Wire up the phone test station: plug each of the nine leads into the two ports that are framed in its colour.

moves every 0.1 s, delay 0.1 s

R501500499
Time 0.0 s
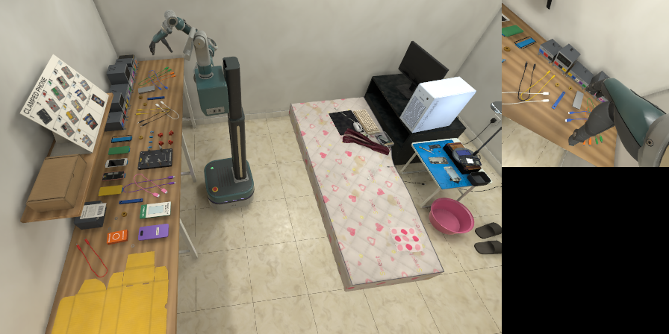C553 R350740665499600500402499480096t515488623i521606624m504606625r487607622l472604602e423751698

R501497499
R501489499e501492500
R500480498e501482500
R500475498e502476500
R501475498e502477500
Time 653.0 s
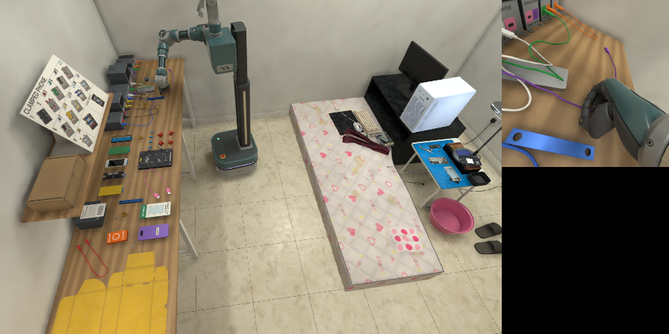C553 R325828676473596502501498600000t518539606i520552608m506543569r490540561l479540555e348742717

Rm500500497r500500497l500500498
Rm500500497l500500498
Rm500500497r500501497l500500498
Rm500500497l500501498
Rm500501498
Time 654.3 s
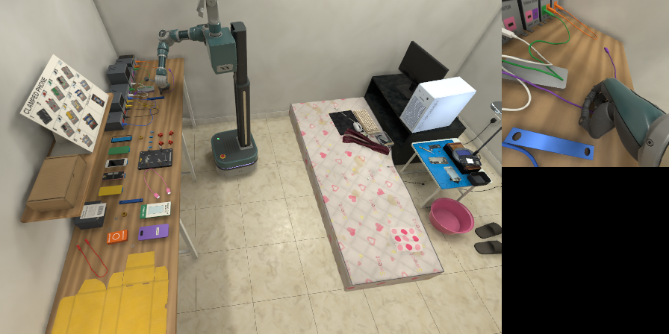C553 R326827676474597502501498600000t518539606i520551608m506545563r490543556l478542550e348741717

R502483500t501505498i501494497
R501488500t500504498i500495497
Rl500500501
hold
hold
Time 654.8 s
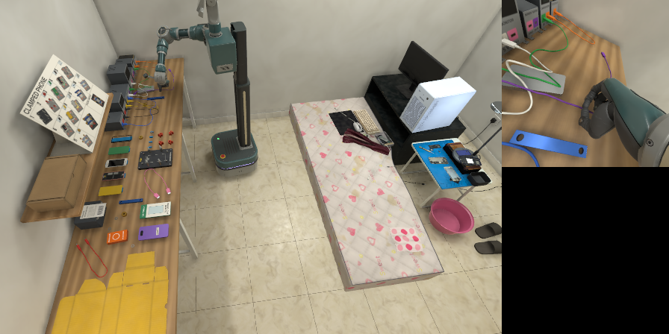C553 R326822676474596502501498600000t518539606i519551608m506545563r490543556l478542551e348739719

Rm500500501
hold
hold
hold
R503495499
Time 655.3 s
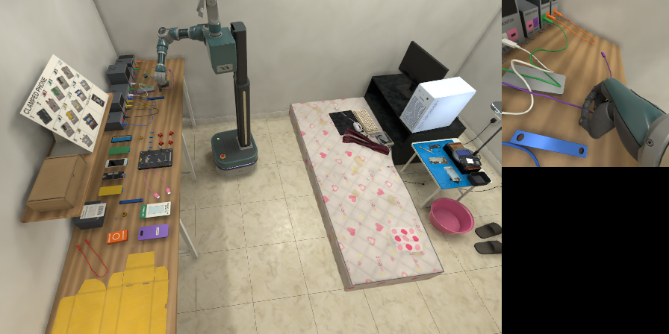C553 R326822676474596502501498600000t518539606i519551608m506545564r490543556l478542551e348739719

R505490499500499500500
R507482500500498500500
R509476501500498500500
R512470501500497500500e499473505
R515467501500496500500e499466504
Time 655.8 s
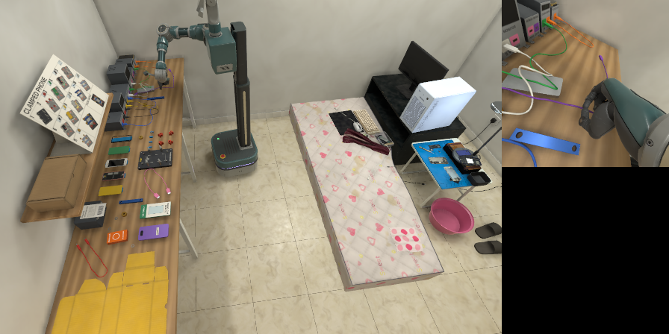C553 R329812676474597501498499600000t518538606i519551608m506545564r490543556l478542551e348732721

R518466502500496500500t501505498
R522470504501496499500e502470505
R526476506501496498500e503476506
R530481507501496498500t501506497i501494496m500500499e503476505
R532489510500496498500t501507496i502493495e504481505
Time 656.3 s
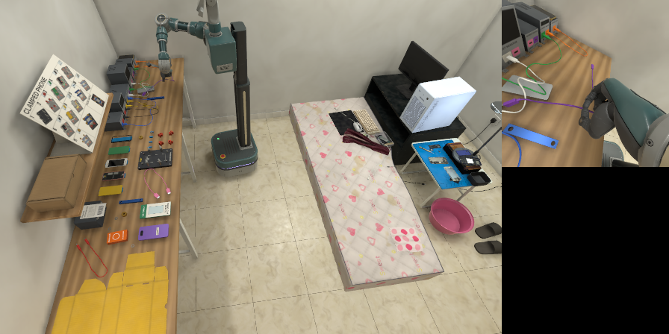C553 R341799678476597499490499600000t517539606i519551608m506545564r490543556l478542551e349718724

R531496512500496498500t501508496i502492495e504488505
R530507515501496497500t500507496i500493495
R528513517501496497500t498505498i497496497
R526517519501496497500
R525519519501496497500i501495497
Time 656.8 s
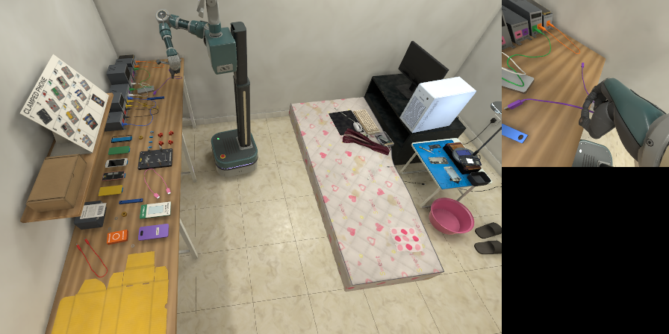C553 R355802686480598498483499598000t517539607i519551608m506545563r490543556l478542551e350718728

R523519519501496497500m500500501
R521518519500496498500e505515517
R519516519500496498500e507517520
R518516520501496498500e507515517
R516516520501496498500e506510516
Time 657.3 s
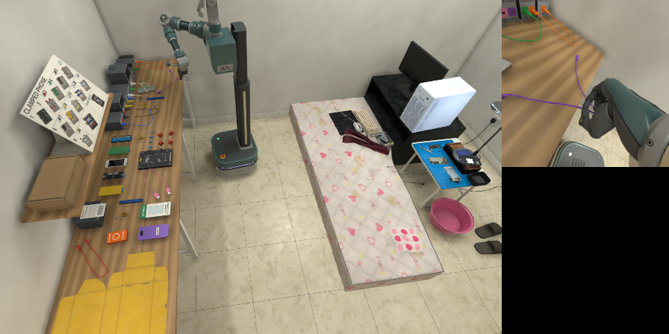C553 R365810695484599497476499597000t517539607i519552609m506545563r490543556l478542551e353726736

R515516519501496498500
R514515519500495498500
R512515519500495499500e512511522
R510515519500494500500e516515527
R508515518501494500500e518517528
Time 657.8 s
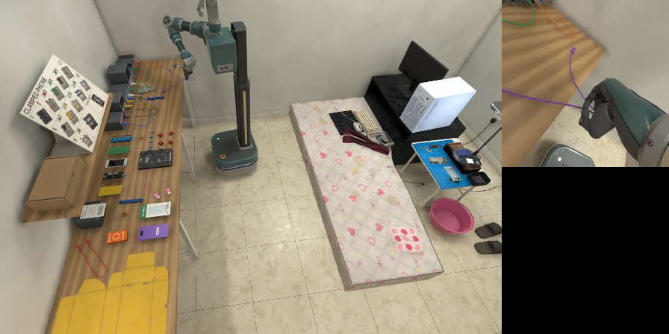C553 R372819706487599496467500594000t517539607i519552609m506545564r490543556l478542551e358731745

R506514516501494500500e519515527
R504512513500495500500e520512525
R503509509500496500500e516508520
R502505506500497500500e512504514
R502502502e507502508
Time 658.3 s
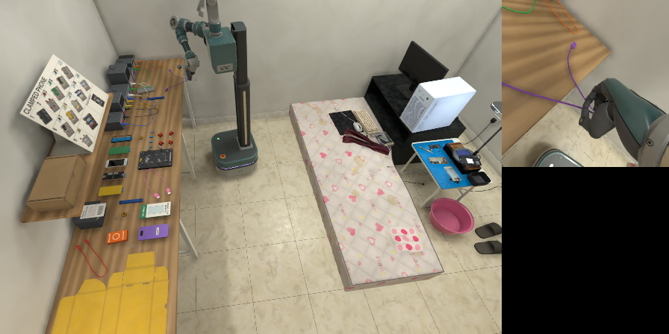C553 R374824712488599495460499592000t517539607i519552609m506545564r490543556l478542551e366737755

hold
hold
hold
hold
hold
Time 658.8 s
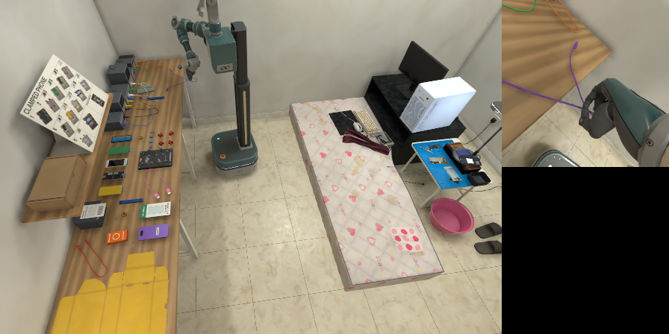C553 R374825712488599495459499591000t517539607i519552609m506545564r490543556l478542551e367738756

hold
hold
R500501490500503500500
R499502480500505500500
R498503475501507499500
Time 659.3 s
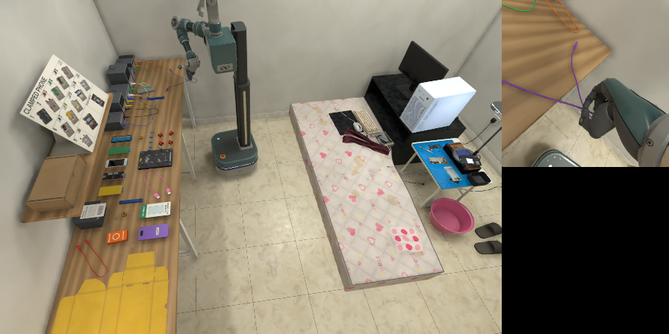C553 R374825709488599496462500593000t517539607i519552609m506545564r490543556l478542551e364740752

R499503475501507499500
R499503475501507499500
R500503476500507499500
R500501484
hold
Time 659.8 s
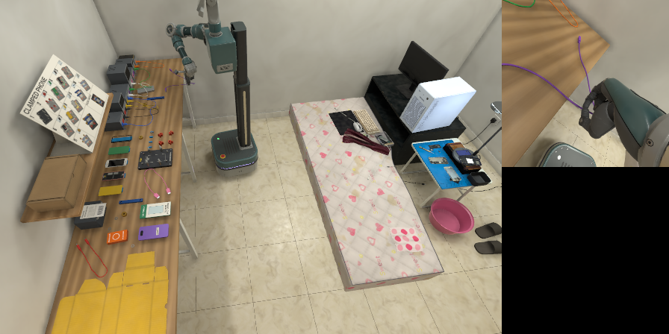C553 R372827698489599498473499596000t517539607i519552609m506545564r490543556l478542551e357745739

R501500499500500500500
hold
hold
Rt501503498i501497497m500500501r500499501l501499501
Rt500499499i500503499m500501504r500500503l500500503
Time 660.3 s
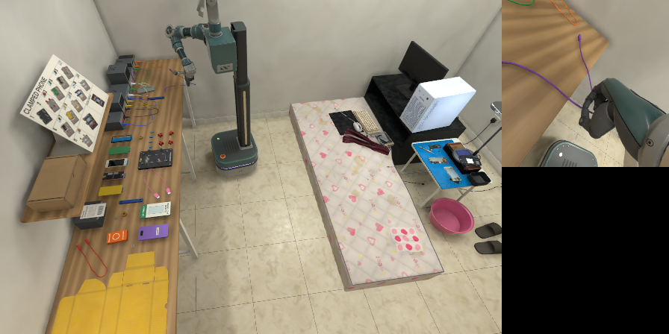C553 R372827698489599498473499596000t517539607i519552609m506545564r490543556l478542551e357745739

Rt500494500i499509499m500499509r500497506l501497505
Rt500492501i499510500r500498507l501498506
Rt500494500i499508500r500499503
Rt500497500m500500502r500500502l500500503
Rm500500502r500500502l500500502
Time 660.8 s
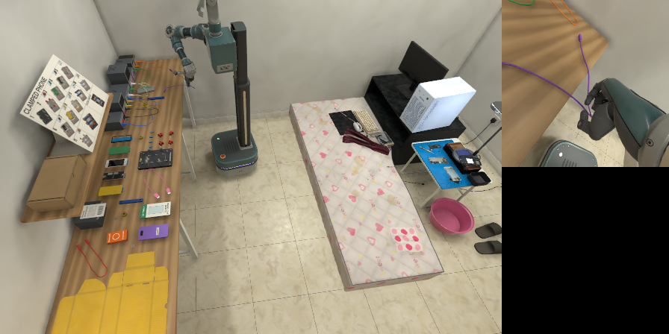C553 R372827698489599498473499596006t517532606i518562608m506544573r490541563l479539558e357745739

hold
Rr500500502
hold
hold
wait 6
R499496499
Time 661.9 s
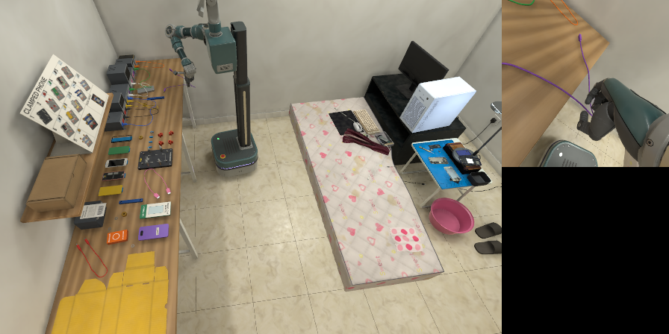C553 R372827698489599498473499596007t517532606i518563608m507543574r490540566l478539560e357745739

R497492498t500499500
R493487496500499500500
R489484494500496501500
R482483492500489501500
R476484490499483502500t500499500i499501500
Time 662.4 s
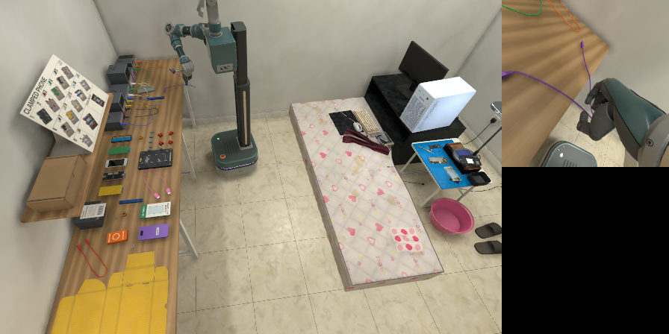C553 R367821696489599497466499594008t517531606i518563608m507543574r490540566l478539560e356740740

R470489489498475503500e501475508
R466494488497470504500i500501500e504474513
R464496487497466504500e511480522
R464497487497465503500t500499500i500501500e521492534
R464498487496464503500e531503543
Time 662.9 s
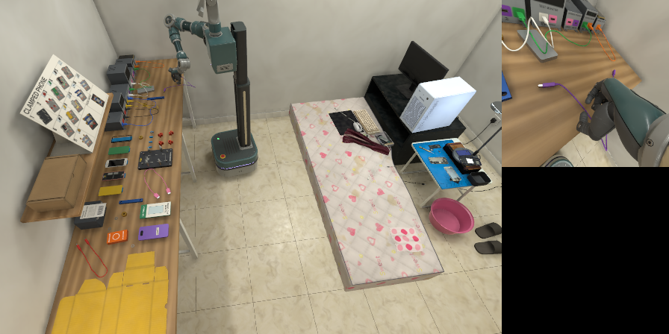C553 R350818689489599487424500565009t517530606i518564608m507544574r490540566l478539560e360730748

R463497488495465503500e535506542
R466496489496468503500e532505536
R471497490496473503500e524502525
R479499492497480502500e516500517
R487499495497487501500e511501510
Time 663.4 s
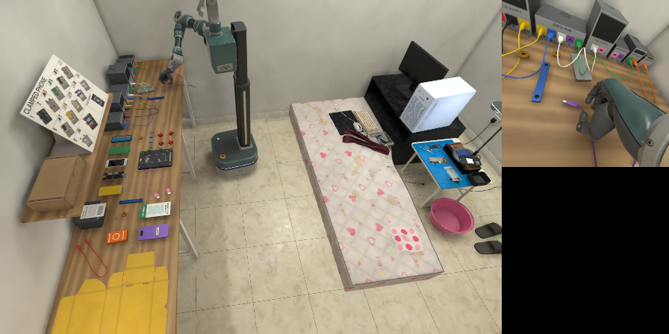C553 R334817684495597477402500519010t517529606i518565608m507544574r490540566l478539560e373732763

R495499497
R499499499
R501499499500500500500
hold
hold
R501500500
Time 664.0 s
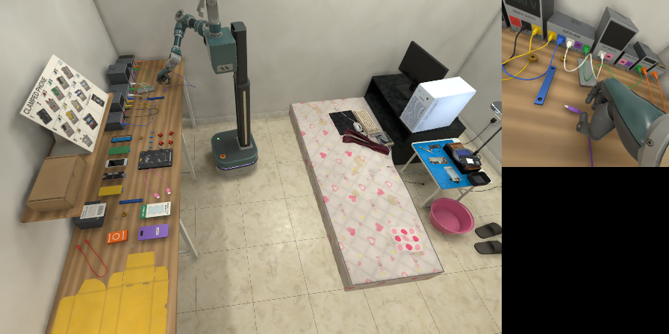C553 R332817684497597476401500514010t517529606i518565608m507544574r490540566l478539560e374732764

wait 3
R499504497
R497509494
R495514491
R495517490
R497517491e499522496
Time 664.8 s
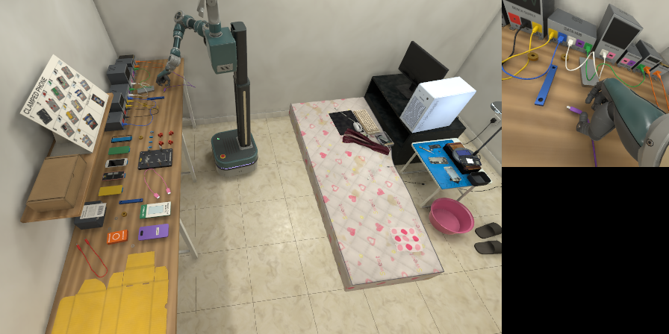C553 R330821681497597476401500514010t517529606i518565608m507544574r490540566l478539560e370735760

R499514495e512534505
R501510499e521539510
R500507502e522534510
R499506502t500499502e515522506
hold
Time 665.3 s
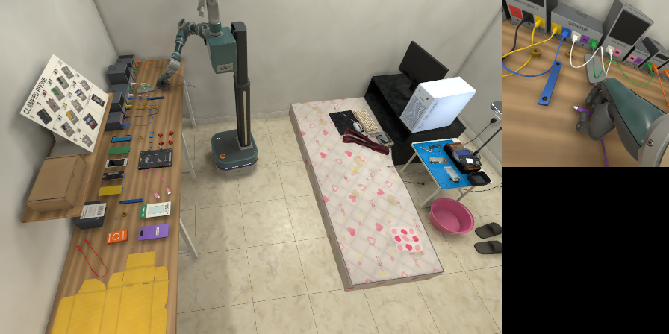C553 R330826680497597475401500514010t519530604i518565608m507544574r490540566l478539560e377750763

R498505502t498499503
hold
Rt497499504
Rt498503503i500495500
hold
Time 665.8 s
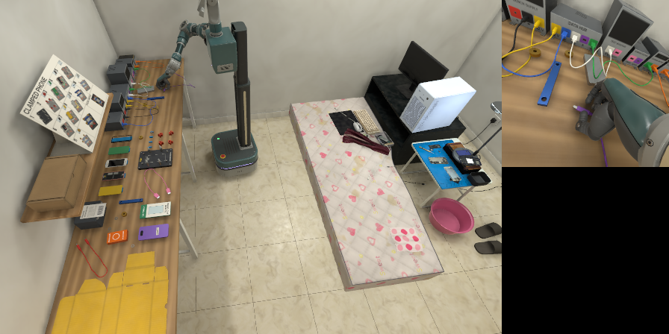C553 R330825680497597475401500514009t519530604i518565608m507544574r490540566l478539560e378750763

Ri501495500
Rt498500503i501495500
Ri500495500
Rt498500503i500495500
Rt498501503i500495500
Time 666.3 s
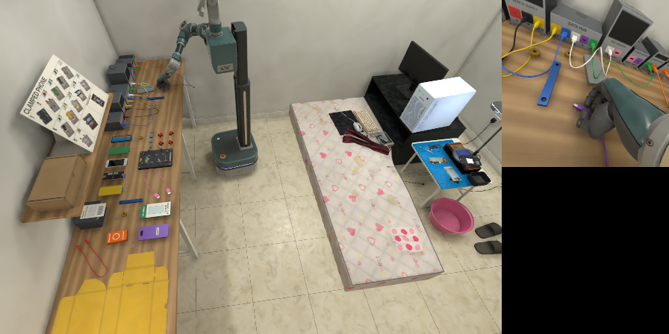C553 R330825680497597475401500514000t519535603i519556608m507544574r490540566l478539560e378750763

Rt498502503i500499500
Rt498502503
hold
Rt498500504
hold
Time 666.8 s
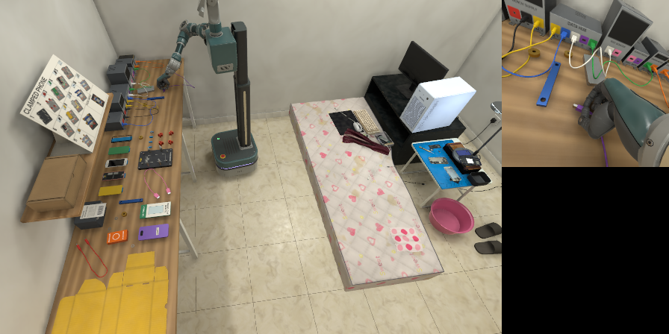C553 R330825680496597475401500514000t519540603i519556608m507544574r490540566l478539560e378750763

Rt499500504
hold
hold
Rt498499503
Rt498499503
hold
Rt498499503
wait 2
Rt499496503i501497499
Rt499500501i501494497m500500498r500500498l501500498
Rt500504499i502490494m500500497r500500497
Rt500506498i502490493m500500497l501500497
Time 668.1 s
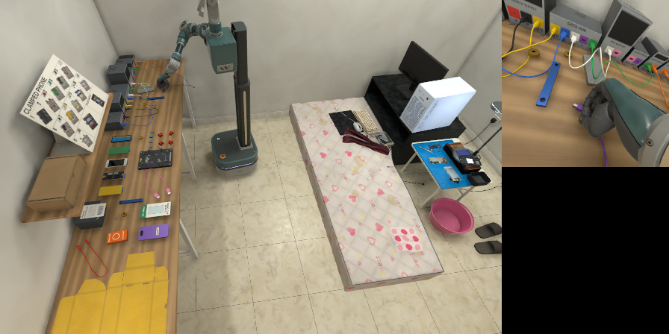C553 R329825680496597476401500514000t519542603i519555608m507544573r490540565l479539559e378750763

Ri502490494m500500497r500500497
Rm500500497r500500497l501500497
Rm500500497
Rm500500497r500500497l500501498
Rm500500497l500500498
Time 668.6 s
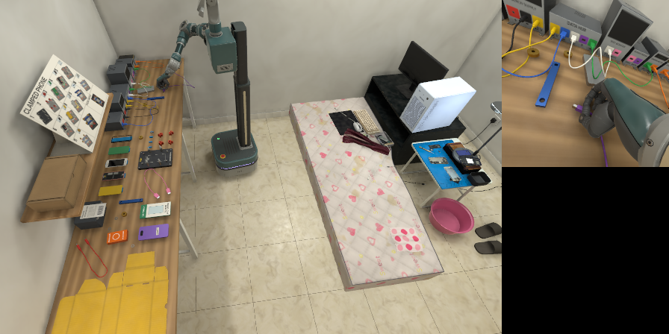C553 R329826680496597476401500514000t519543602i520554607m507544568r490540561l479539555e378750763

Rm500500497r500501497l500500498
Rm500500497l500501498
Rm500500497r500501498
Rm500501498r500501498l500501499
Rl500501499
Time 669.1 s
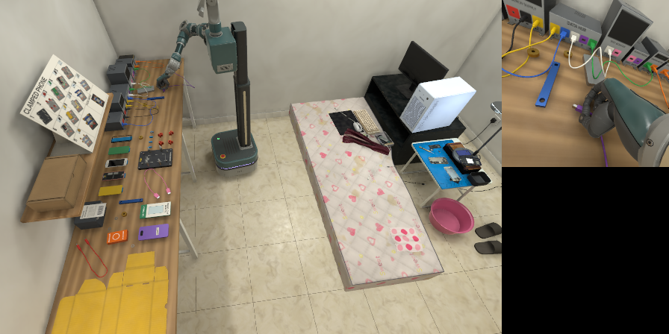C553 R329826680496597476401500514000t519543602i520554607m507544563r490541557l479540552e378750763

Rm500501499r499501499
R503504499r499502499l500501499
R504503499
R505502499
R507501498e507508503
R509502498e510513503
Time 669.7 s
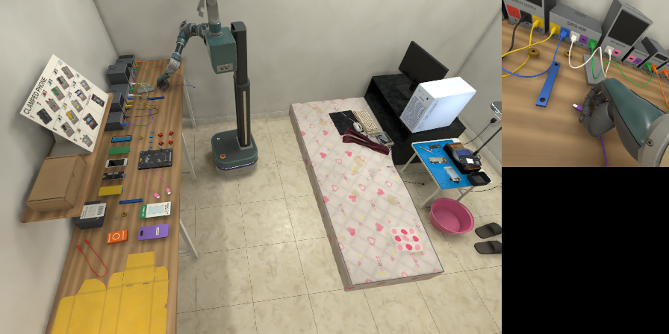C553 R330825680497597476401500514000t519543602i520554607m507545563r490543556l478542551e378751763

R511502498e512515503
R509503499e509511502
Re505506501
Rt500504500i501492496
R502504499500500499500t499501501i500495497m500500501r500499501l501500501
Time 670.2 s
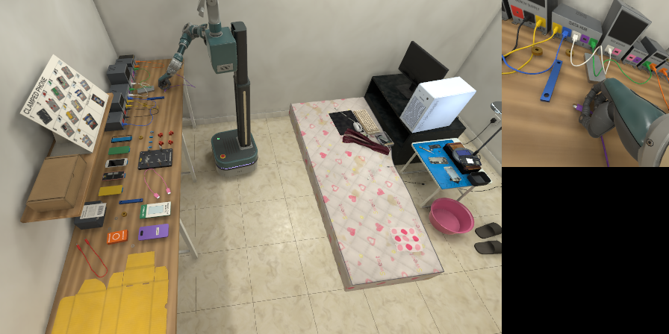C553 R333825680497597476401500514000t519543602i521553607m507545563r490543556l478542551e382755764

Rt499499503i499497499m500499503r500499503l501499502
Rt499499502m500499504r500499504l501499503
R500503500m500499504r500499503l501499503
R501503498m500500503r500499502e494494498
R501501497500502500500t500502501i501497498e483481494
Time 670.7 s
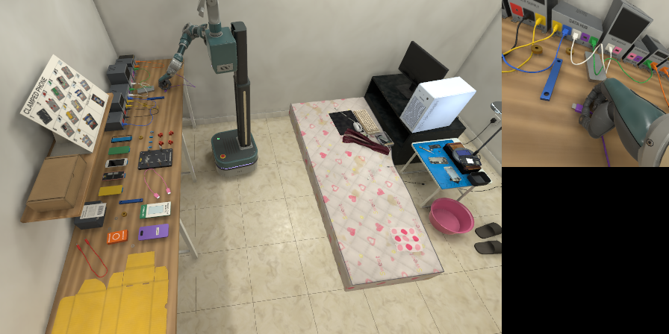C553 R333826680497597476401501514000t518541604i519553608m507544567r490542560l479540554e381755764

R504501493500504499500t500503500i501496498e472470488
R506502492500505498500t500503499i501496497e465462480
R505502498501506499500t500504499i501495497m500500499r500500499e464455476
R502502506502507500500t500504498i501494497l500500499e475464482
R502502507501507501500t500505498m500500498r500501499e488484489
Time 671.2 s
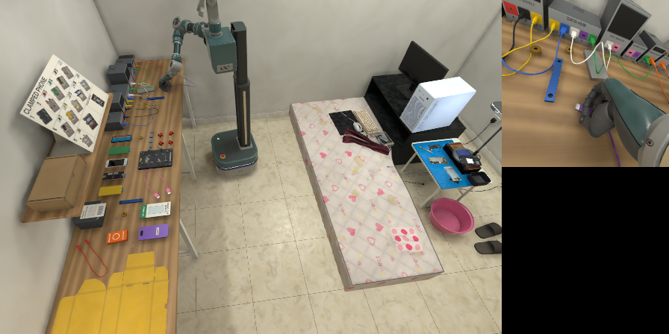C553 R333826678495597476403501523000t518542604i520552607m507544567r490541560l479540554e366737755

R503503503501506500500i501493497r500501499
Rt500506497i501493496m500500498r500501498l500501499
Rt501507497
R502502499500500500500i500492495m500501498l500501499
Rt501508496r500500499l500500499
Rt501509496i500491495r500501498l500500499
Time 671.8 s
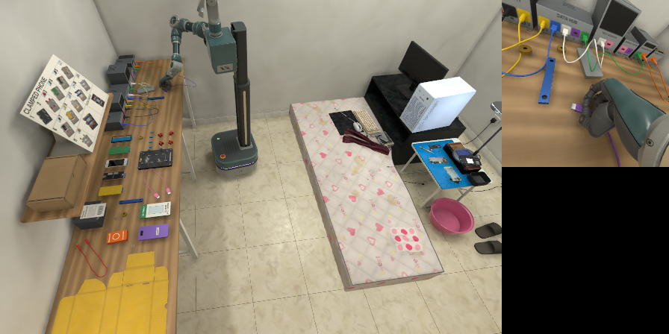C553 R333826680493597477404500528000t518542605i521551607m507545564r490542557l478541552e364736753

R501499499500500500500m500500499l500500499
hold
Rt501509495
hold
hold
R505503498500506501500
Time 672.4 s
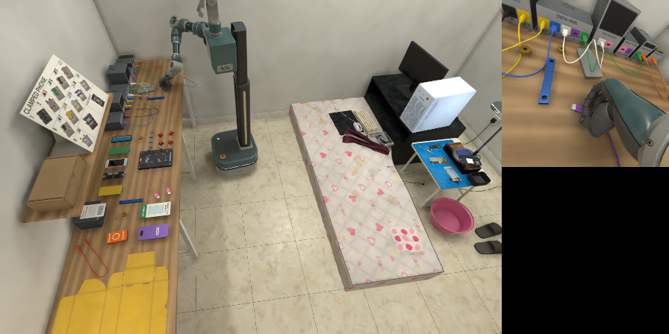C553 R333826679493597477404500529000t518542605i520552607m507545563r490543556l478541551e364736753

R508505498500511501500
R508505498499509500500
hold
hold
hold
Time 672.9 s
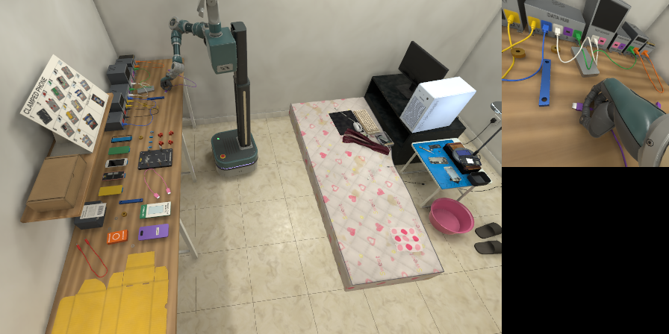C553 R335826679489597477408499538000t518542605i520552607m507545563r490543556l478541551e363739751

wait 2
R503502500501501499500
R503499501501502499500t501507496i501493496m500500501r500499501
R504494501501503499500t500498499i500502499m500499505r500500503l501500501
R504489502t499486501i498514501m500500506r500498508l501499504
R504488501500502500500t500483503i498517501m500498508r500498505l501498507
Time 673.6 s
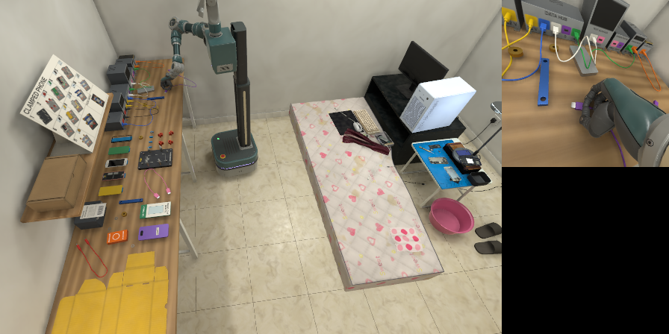C553 R336825680490597478409500541000t518541604i520553607m507544566r490543558l478541552e363738752

R504491501t500486503i498513501m499500507r500499503
R503496500t500494500r500500502l500499504
Rt500499499i499501500r500500502
Rm500500501r500500502
Rt500501500i500499500r500500502
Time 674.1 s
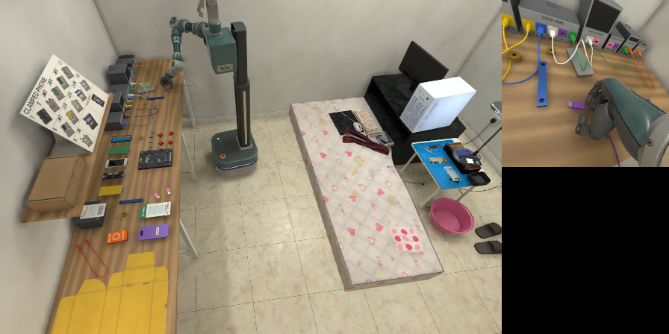C553 R336822680490597478409500542016t517526606i517568608m506544574r490541564l478539559e364737753

hold
Rr500499501
hold
hold
hold
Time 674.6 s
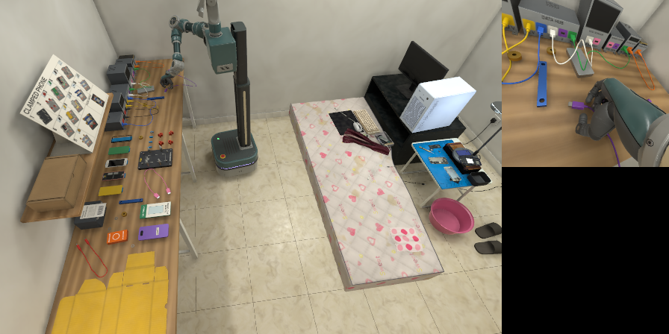C553 R336822680490597478409500542014t517526606i518567608m506544575r490540566l478539559e364737753

hold
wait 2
R497501498500498501500
R494503497500496501500
R493508496500495501500
R495512496
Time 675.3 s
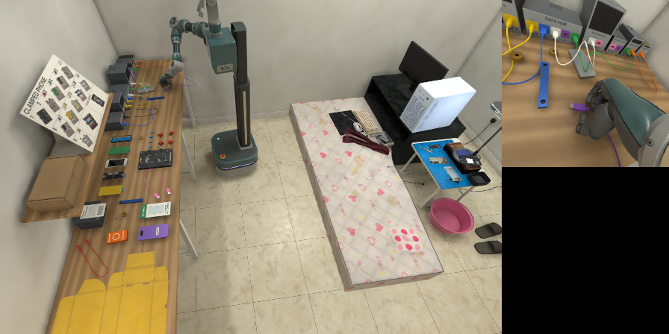C553 R334824679490597478408499538014t517526606i518567608m506544575r490540566l478539559e364737752

R498513497500498500500
R500510499e498502497
R501506499
R500503499
R501502499
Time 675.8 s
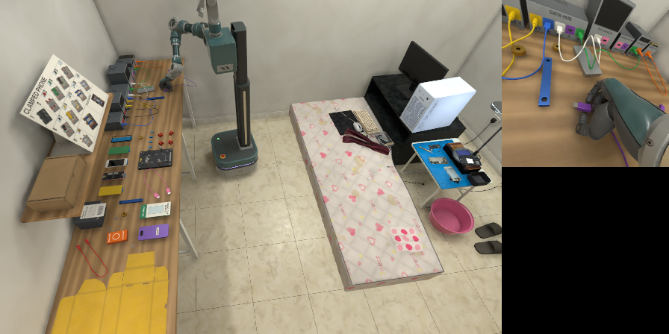C553 R333828679490597477407499537014t517527606i518567608m506544575r490540566l478539559e362739750

hold
Rt500502500i500497500
Rt500504500i500495500
hold
Rt500504500i500495500
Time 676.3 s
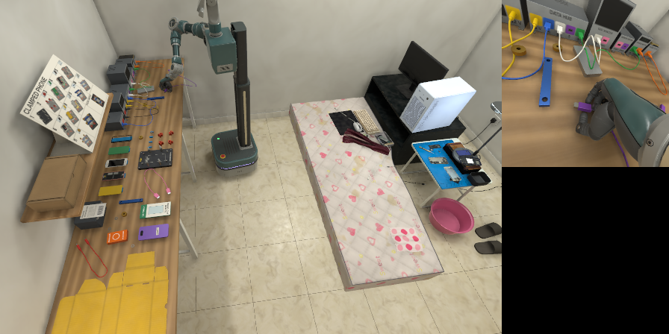C553 R333828679490597477407499537010t517529606i518563608m506544574r490540566l478539559e362739750

Ri500495500
hold
Rt500499501i500499500
Rt500502499i500497498m500500499r500500499
Rt500507497i501493496m500500497r500500497l501500497
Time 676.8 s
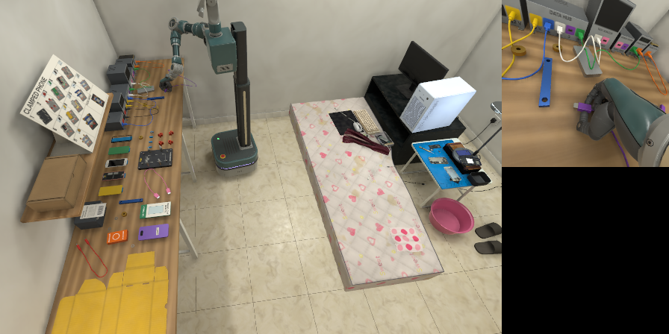C553 R333828679490597477407499537007t518531606i518560607m506543574r490540566l478539559e362739750

Rt501509496i502491495
Rm500500497r500500497
Rt501509497i502491497m500500497r500500497l501501498
Rm500500497l501501498
Ri501490496m500500497r500500497l500500498
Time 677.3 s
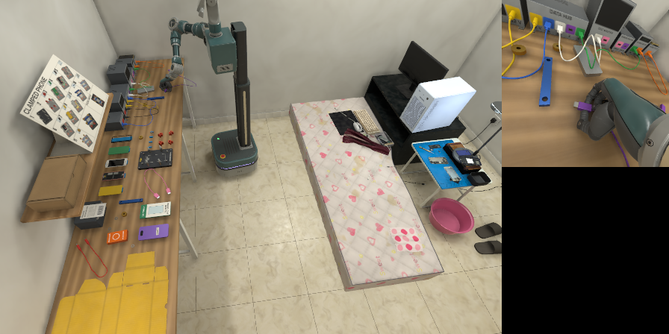C553 R333828679490597477407499537003t518533606i519559607m506544569r490540561l479540555e362739750

Rm500500497r500500497l500500498
R501500500500501500500
R500498500500502500500t501509496m500500497r500501498l500501498
R500496500500505501500
R499492500501509501500t500507496i501492496m500500497r499501498l500501498
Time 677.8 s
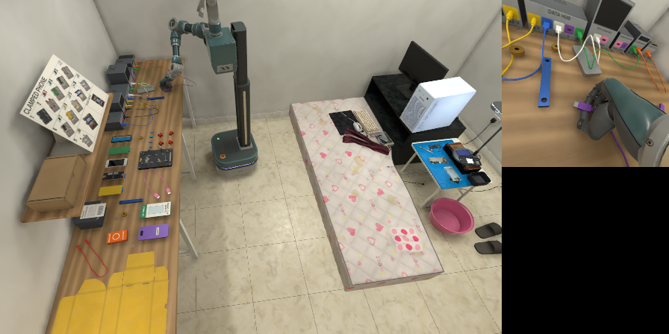C553 R333828679489597478408499540003t518533606i518559607m506544565r491541558l479541552e362739750

R498490500501513502500t500504497i501495498m500501498r499501498
R496490501502516503500t500503498i501496499l500501499
R496493503504518504500m500501499r500502499
R496494504505519504500i501495498
R496495503504519505500i501494497
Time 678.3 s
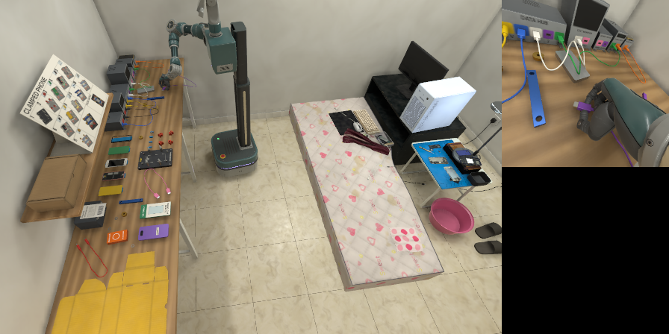C553 R330823681478597488425491566004t518533606i519560608m506545562r490543556l478542551e358742743

R496495503504519505500i501495497
R496495503504519504500
R496495503505519504500e489500477
R496496503506519503500i500495498e487494474
R496497503506518502500e487491471
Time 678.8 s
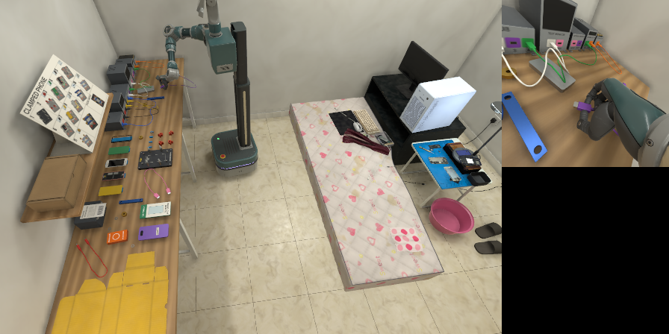C553 R327821684470595505452480585005t518533606i518559608m506545562r490543556l478542551e353743732

R496498504506519501500e488489471
R496498504507519501500e490492472
R496498504507519501500e492495473
R497499504507518501500e493494474
R496498504507518501500e493490472
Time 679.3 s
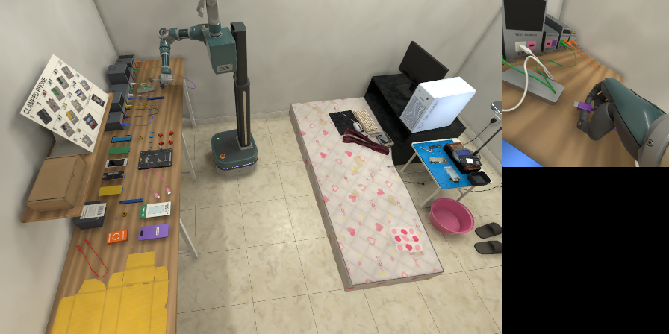C553 R325821687472593523479470593005t518533606i518560608m506545562r490543556l478542551e348739718

R496498504507519501500e495494474
R496498504506519501500e496495475
R496499504506519500500e498500479
R495499504507518500500e498499476
R496499504507518500500e499503479
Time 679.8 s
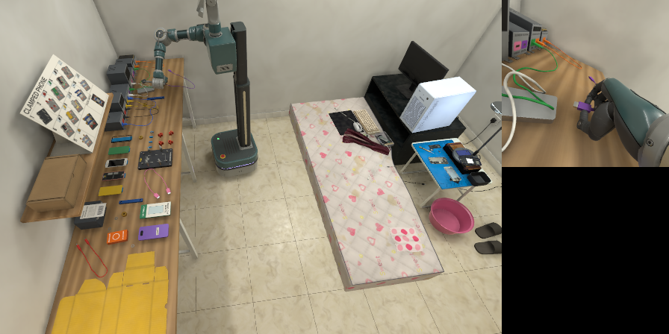C553 R323820690482589542510459591005t518533606i518560608m506545562r490543556l478542551e346737706

R496498503506517501500
R498500503502512501500
R500502502498505502500
R503503501493497502500
R505504499490491503500
